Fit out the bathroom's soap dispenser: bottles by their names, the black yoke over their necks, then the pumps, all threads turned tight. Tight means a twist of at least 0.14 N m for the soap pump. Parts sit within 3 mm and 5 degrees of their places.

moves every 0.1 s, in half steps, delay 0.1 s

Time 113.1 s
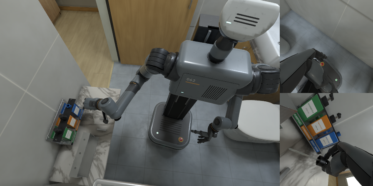C561 R422699341475584547404473497000t516535623i524558624m506544565r487541558e505688392 L597758305423563511446427542096t517513622i529394623m506393625r482393621e653668384

R490414480543458536500t503513496i499488495m500501499r500501499e454452553
R486420481541460537500t504514495i499486494m500501499r500501499e457446553
R484422482541462540500t504516494i499484493r500501499e460438554
R480422480542462544500
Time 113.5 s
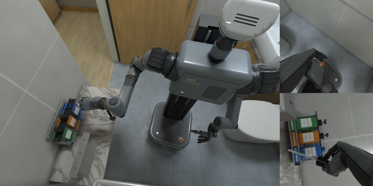C561 R418679337439555557421456458000t516536623i524558624m506545564r487542557e495678403 L597758305423563511446427542096t517513622i529394623m506393625r482393621e653668384

R475422479542464544500
R469420481545464542500
R460420482546462541500e465402550
R449428490544460537500e479396552
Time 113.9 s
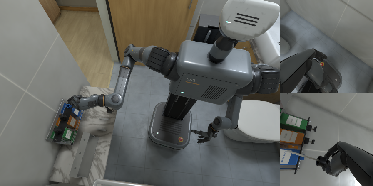C561 R411660332413513548452456424000t516537622i524558624m506545563r486543556e487663413 L597758305423563511446427542096t517513622i529394623m506393625r482393621e653668383

R440440502542462531500e507420547
R449460507534470523500e523462532
R463478510522480516500e527492520
R479492508510488507500e521506509
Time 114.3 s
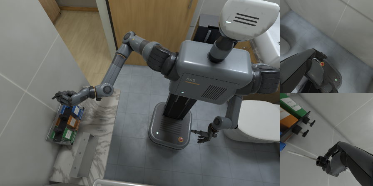C561 R400648331404484524481473406000t516537622i524558624m506545563r486543556e486647422 L597758305423563511446427542096t517513622i529394623m506393625r482393621e653668384

R489498505504496502500t504512497i499487495e515510504
R497500502501498502500t503506498i499493497
R500500500t503505499i499494498
hold
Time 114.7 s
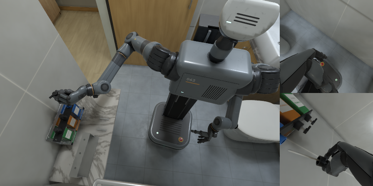C561 R398647332404481520485476404000t516536623i524558624m506545563r486543556e489648423 L597758305423563511446427542096t517513622i529394623m506393625r482393621e653668383

hold
R498502501498502497500e503512498
R498504501495502496500e508524494
R497504500491502494500e511530492
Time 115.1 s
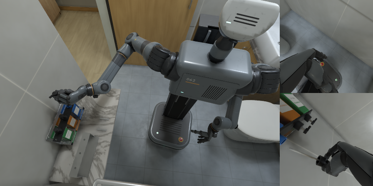C561 R398647332404482520485475404000t517535623i525558624m506545563r486543556e489649423 L597758305423563511446427542096t517513622i529394623m506393625r482393621e653668383

R497506500489500491500e511528492
R497508500487500489500
R498510501490502490500
R498520501494502495500
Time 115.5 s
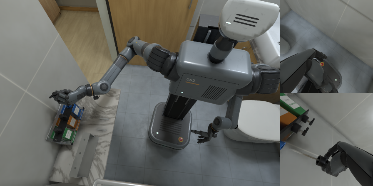C561 R397648332403490522482468407000t517535623i525558624m506545563r486543556e491655421 L597758305423563511446427542096t517513622i529394623m506393625r482393621e653668384

R500532500
R500548500499500498500
R499562498
R497572500e501514492
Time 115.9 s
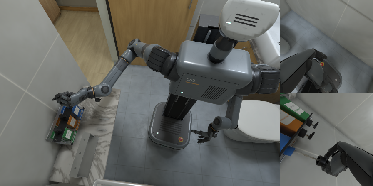C561 R397656332403493523480466408000t516535623i525558624m506545563r486543556e493658420 L597758305423563511446427542096t517513622i529394623m506393625r482393621e653668384

R498578501e499512491
R500562500e499510491
R500544500t502507498i499493497
R500524500t502509497i499491496
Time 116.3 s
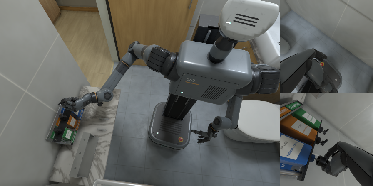C561 R397670332403493523481466408000t516535623i525558624m506545563r486543556e493661418 L597758305423563511446427542096t517513622i529394623m506393625r482393621e653668384

R500512500
Rt502509497
hold
Rt502506499i499493498
hold
